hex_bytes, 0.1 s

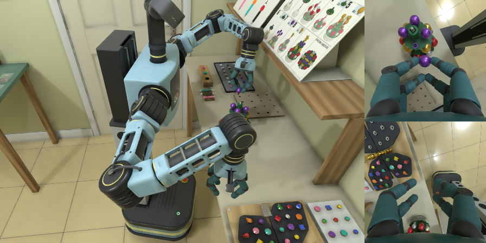R 123 597 398, 0 100 0, -99 0 17, 32, tips 19 -24 131, 19 24 131, -19 23 131, -19 -24 131. L 252 586 901, -14 95 -29, -91 -1 42, 19, tips 19 17 131, 19 -18 131, -19 -6 127, -19 6 127. Base. Camera 1601, 0 65 76, 100 0 0

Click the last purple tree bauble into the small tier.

804800801800800800B7D8008008008008008008008008008008008008487CB80E7FA81C803F64800800800800800800800800800800800800800800800
